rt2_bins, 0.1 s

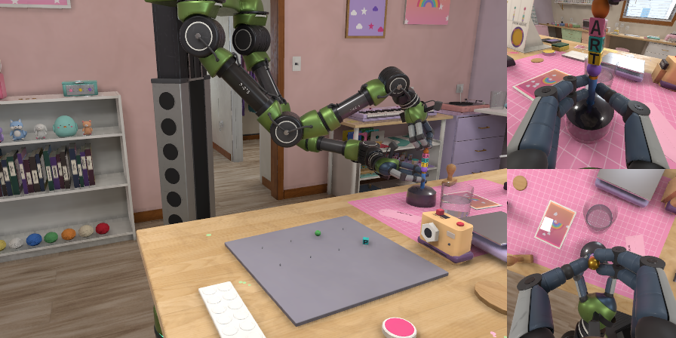R 752 -73 175, 39 -19 -90, -41 -91 2, 7, tips 0 -12 129, 12 11 131, -12 13 130. L 741 -71 81, 90 -42 -14, -43 -90 0, 7, tips 0 13 145, 12 -11 146, -12 -10 146. Base. Camera 635 -1369 467, -31 91 -28, 95 32 -2

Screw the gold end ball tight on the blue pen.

0 128 128 128 129 128 93 255 128 128 128 128 128 128 128 128 128 128 128 128 128 128 128 255 128 128 128 128 128 128 128 128 128 128 128 128
